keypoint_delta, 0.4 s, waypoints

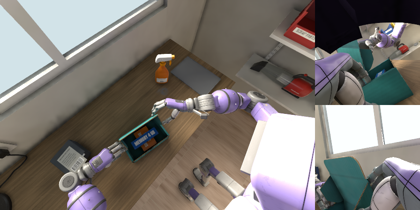R 16 621 206, -66 57 -48, -75 -45 50, 46, tips 14 17 124, 22 80 126, 4 77 126, -12 77 122. L -164 720 64, 52 75 41, -56 66 -50, 44, tips 15 -17 124, 21 -76 125, 4 -76 125, -13 -77 121. Base. Camera 1577, 1 92 40, 100 -1 0

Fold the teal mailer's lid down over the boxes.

R511518481499499503505504498t502501500i500494499m500501500r500500500 L501507502506494502490515489t500500500i500501500m500515496r500501500 B500500500
